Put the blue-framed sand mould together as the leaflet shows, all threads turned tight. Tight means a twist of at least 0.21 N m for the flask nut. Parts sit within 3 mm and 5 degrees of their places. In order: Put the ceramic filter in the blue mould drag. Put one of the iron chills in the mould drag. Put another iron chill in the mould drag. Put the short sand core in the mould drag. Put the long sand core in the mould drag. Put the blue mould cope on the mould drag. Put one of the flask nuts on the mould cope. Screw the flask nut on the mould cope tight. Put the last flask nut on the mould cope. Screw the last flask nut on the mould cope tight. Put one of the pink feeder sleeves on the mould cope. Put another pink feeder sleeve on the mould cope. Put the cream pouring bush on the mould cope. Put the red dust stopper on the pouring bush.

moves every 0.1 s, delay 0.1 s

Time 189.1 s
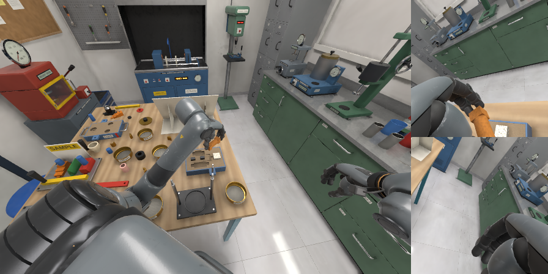C544 R603608302500600500525500597025t516526624i525568625m506568624r487540566e621569191 L510608354500600500430500429068t517498624i527413625m506414624r486457556e441618294 E529544

L489517511500509500500i502504501m498506500
L483527517500514500500i502505500m498506499
L479533522500517500500i502505500m498507499
L477536525500519500500i502505500m498507500
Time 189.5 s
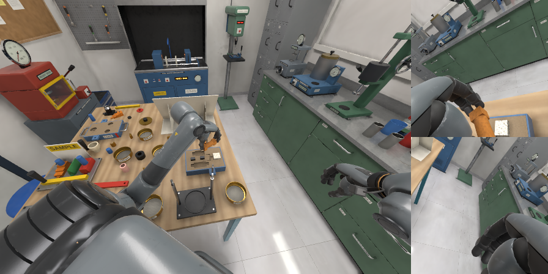C544 R603608302500600500525500597025t516526624i525568625m506568624r487540566e621569191 L504617360500600500420500441068t517498624i527413625m506414625r486457556e436617292 E529544

L476538525501520500500i502504500m498506500
L476539525501520500500i502505500m498506499
R500500499 L477538525501519500500i502505500m498506499
L479537524501518500500i502505500m498506499e498493513
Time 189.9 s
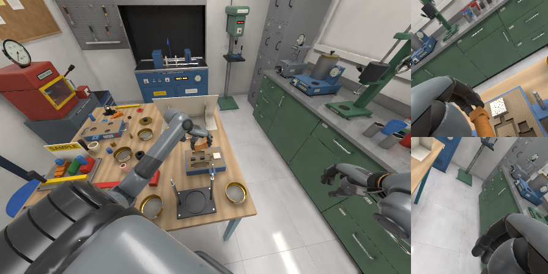C544 R603608302500600500525500597025t516526624i525568625m506568624r487540566e621569191 L493636372500600500405500470068t517498624i527413625m506414625r486457556e429614294 E529544

L483535519501515501500i502504500m498506499
L490530511501508501500i502504500m498506499
L496522503500503500500i502505500m498506499
L500511499i502505500m498506499
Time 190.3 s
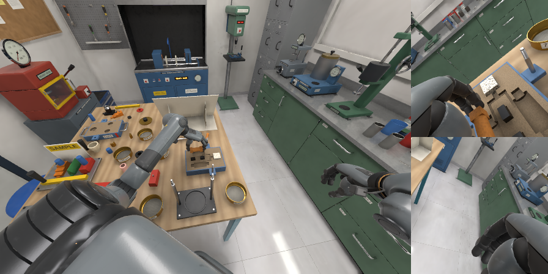C544 R603607302500600500525500597025t516526624i525568625m506568624r487540566e621569190 L488649377500600500401500485068t517498624i527413625m506414625r486457556e429612296 E529544

Li502505500m498506499
Li502504500m498506499
Li502504500m498506499
L500502501i502505500m498506499
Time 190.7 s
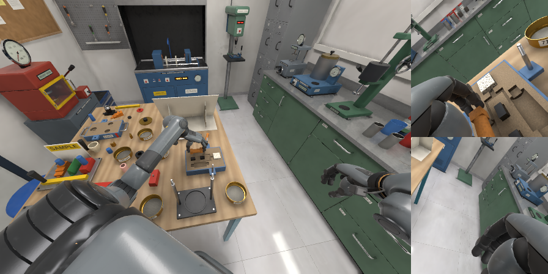C544 R603607302500600500525500597025t516526624i525568625m506568624r487540566e621569191 L489649377500600500401500485068t517498624i527413625m506414625r486457556e429613296 E529544

L503507503500501501500i502505500m498506499
L505510505i502505500m498506499
L505509505500501500500i502504500m498506500
L504507504i502504500m498506500
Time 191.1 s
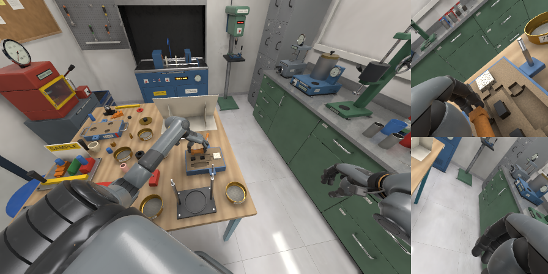C544 R603607302500600500525500597025t516526624i525568625m506568624r487540566e621569191 L490653379500600500401500486068t517498624i527413625m506414624r486457556e431612298 E529544

L502505503i502505500m498506499
L502504502i502505500m498507499
L502504501i502505500m498506499
L501503501i502504500m498506499
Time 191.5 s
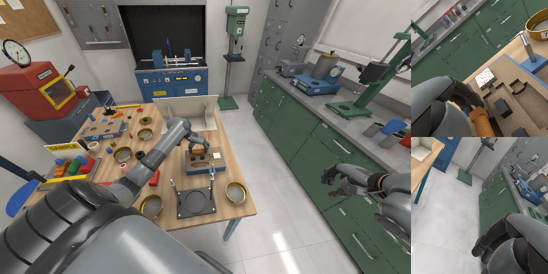C544 R603607302500600500525500597025t516526624i525568625m506568624r487540566e621569191 L491655380500600500401500486068t517498624i527413625m506414625r486457556e432612299 E529544

L500503501i502504500m498506499
L499502500i502505500m498506499
L499501499i502505501m498506500
Li502505501m498506500
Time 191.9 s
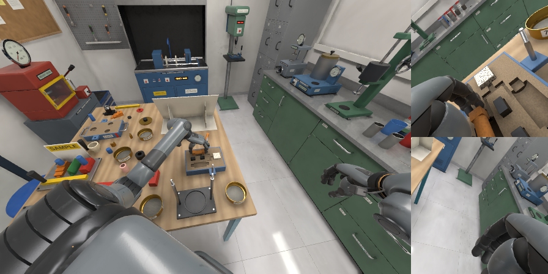C544 R603607302500600500525500597025t516526624i525568625m506568624r487540566e621569191 L491656380500600500401500486068t517498624i527413625m506414624r486457556e433612299 E529544

L500500500i502505500m498506499
Lt501490501i502505500m498507499
L500500500i502505500m498507500
L500501500i502504500m498506500
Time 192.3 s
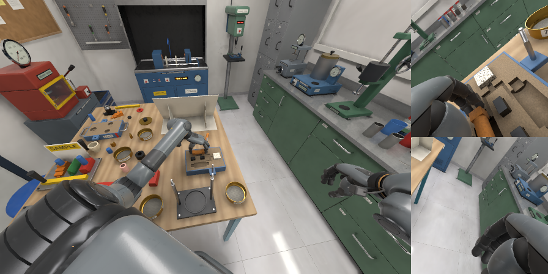C544 R603607302500600500525500597025t516526624i525568625m506568624r487540566e621569191 L491656380500600500401500486068t517498624i527414625m506414625r486457556e433612299 E529544

Lt500493501i501503500m499504500
Lt500498500i500501500m500501499
Lt500501500i500499500m500499500
Lt500501500i500498500m500498500
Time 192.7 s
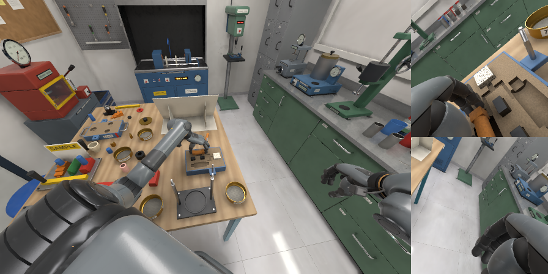C544 R603607302500600500525500597025t516526624i525568625m506568624r487540566e621569191 L491657380500600500401500486070t517499624i527413625m506413625r486457556e433612299 E529544

Lt500502500i500498500m500498500
L499500499t500502500i500497500m500497500
Lt500502500i500497500
L500500500t500500499i500496500m500495500r500501505
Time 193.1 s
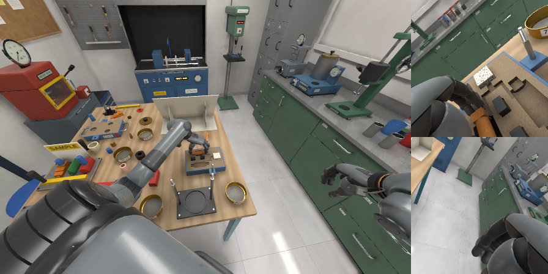C544 R603607302500600500525500597025t516526624i525568625m506568624r487540566e621569191 L491657380500600500401500486075t517502624i528410625m506410625r486457556e433613298 E529544

Lt500498500r500502506
Lt500499500r500502506
Lr500501505
Lr500501504
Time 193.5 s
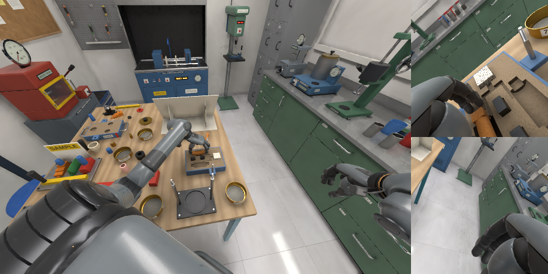C544 R603607302500600500525500597025t516526624i525568625m506568624r487540566e621569191 L491657380500600500401500486077t517500624i528407625m506406625r487459563e433612299 E529544

hold
L500498500
L500490500r500500501
L500478500
